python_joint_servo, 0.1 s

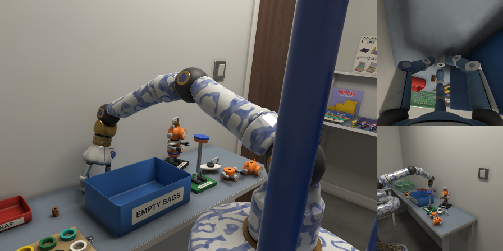R joints -8 67 32 61 -10 60 -168, 568 316 831, -19 30 -93, -95 -29 10, 26, tips 0 -21 147, 18 11 147, -18 11 147. Torso joints 538. Base. Camera -282 422 1305, 85 -45 -28, -46 -89 6
arm.servo_j([-0.142, 1.175, 0.554, 1.058, -0.166, 1.043, -2.938])
arm.gripper.move(0.026)
arm.move_thumb(0.000, -0.021, 0.147)
arm.move_index(0.018, 0.011, 0.147)
arm.move_middle(-0.018, 0.011, 0.147)
torso.move(0.538)
base.move(0.000, 0.000, 0.000)

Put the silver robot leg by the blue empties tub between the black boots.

arm.servo_j([-0.144, 1.188, 0.557, 1.064, -0.174, 1.024, -2.934])
